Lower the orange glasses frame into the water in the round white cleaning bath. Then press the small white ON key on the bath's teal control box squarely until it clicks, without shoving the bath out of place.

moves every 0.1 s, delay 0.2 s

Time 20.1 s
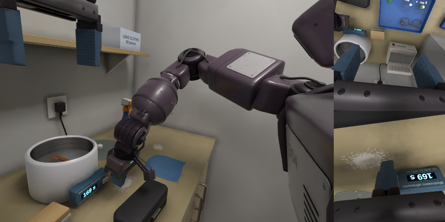C516 R468592371480598509461500408003e523499423 L462503310500600500461501408094e458474225

R514454493497500494540e516471500
R511459494497500495540
R508470496498500496533
R506481497499500497500
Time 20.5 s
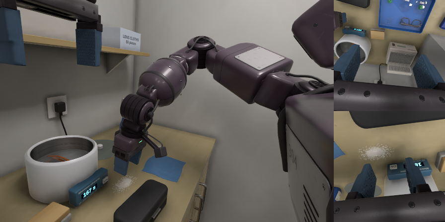C516 R475574367487599506461500408061e530488424 L462504310500600500461501408094e458474225

R502492498
hold
hold
hold
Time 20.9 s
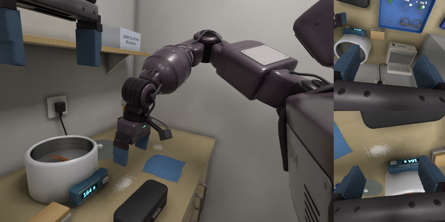C516 R478565366491600504461500408094e533483425 L462504310500600500461501408094e458474225

hold
hold
hold
hold
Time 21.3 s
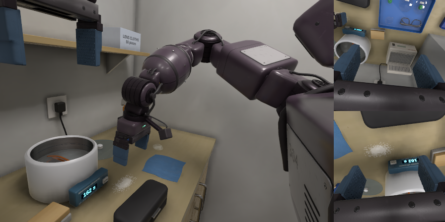C516 R478565366491600504461500408094e533483425 L462503310500600500461501408094e458474225

hold
hold
hold
hold
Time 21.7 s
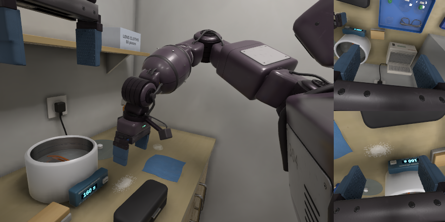C516 R478565366491600504461500408094e533483425 L462503310500600500461501408094e458474225

hold
hold
hold
hold
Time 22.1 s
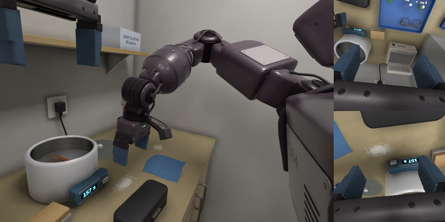C516 R478565366491600504461500408094e533483425 L462503310500600500461501408094e458474225

hold
hold
hold
hold
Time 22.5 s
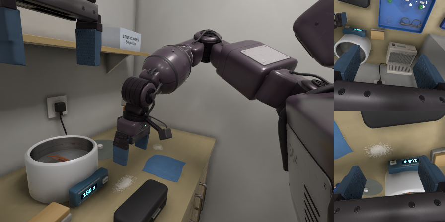C516 R478565366491600504461500408094e533483425 L462503310500600500461501408094e458474225

done
